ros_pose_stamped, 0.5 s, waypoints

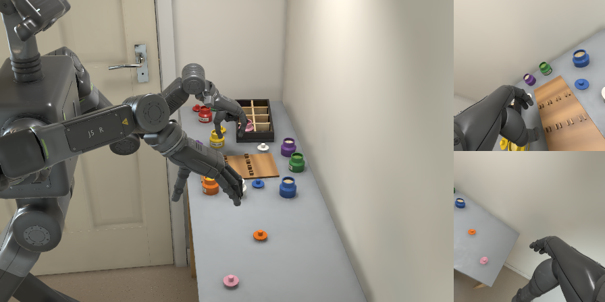R 382 -328 339, 0 0 -100, 100 0 0, 96, tips 15 -12 123, 21 106 124, 4 106 125, -13 107 122, -28 104 102. L 479 303 106, 1 2 -100, -98 -21 -1, 46, tips 15 -16 124, 24 -77 125, 6 -77 125, -10 -40 66, -21 -39 60. Base. Camera 360 -1267 1030, 6 84 -53, 100 -7 -1
right_pose: {position: {x: 0.3824, y: -0.3279, z: 0.3385}, orientation: {x: -0.707, y: -0.707, z: 0.000, w: 0.001}}
right_gripper: {position: 0.0960}
right_thumb: {thumb_x: 0.0149, thumb_y: -0.0120, thumb_z: 0.1231}
right_index: {index_x: 0.0211, index_y: 0.1056, index_z: 0.1242}
right_middle: {middle_x: 0.0039, middle_y: 0.1063, middle_z: 0.1253}
right_ring: {ring_x: -0.0125, ring_y: 0.1067, ring_z: 0.1216}
right_little: {little_x: -0.0282, little_y: 0.1043, little_z: 0.1022}
left_pose: {position: {x: 0.4789, y: 0.3028, z: 0.1059}, orientation: {x: -0.779, y: 0.627, z: 0.003, w: 0.008}}
left_gripper: {position: 0.0460}
left_thumb: {thumb_x: 0.0151, thumb_y: -0.0164, thumb_z: 0.1245}
left_index: {index_x: 0.0239, index_y: -0.0773, index_z: 0.1254}
left_middle: {middle_x: 0.0064, middle_y: -0.0775, middle_z: 0.1254}
left_ring: {ring_x: -0.0097, ring_y: -0.0401, ring_z: 0.0659}
left_little: {little_x: -0.0215, little_y: -0.0392, little_z: 0.0595}
base: {forward: 0.0000, left: 0.0000, turn_left: 0.000}

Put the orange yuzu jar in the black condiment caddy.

right_pose: {position: {x: 0.3820, y: -0.3285, z: 0.3386}, orientation: {x: -0.707, y: -0.707, z: 0.000, w: 0.001}}
left_pose: {position: {x: 0.4078, y: 0.1496, z: 0.0873}, orientation: {x: -0.577, y: 0.816, z: 0.002, w: 0.004}}
left_thumb: {thumb_x: 0.0154, thumb_y: -0.0163, thumb_z: 0.1245}
left_index: {index_x: 0.0238, index_y: -0.0777, index_z: 0.1254}
left_middle: {middle_x: 0.0063, middle_y: -0.0778, middle_z: 0.1254}
left_ring: {ring_x: -0.0097, ring_y: -0.0401, ring_z: 0.0660}
left_little: {little_x: -0.0213, little_y: -0.0393, little_z: 0.0596}
base: {forward: 0.0000, left: -0.0001, turn_left: 0.000}
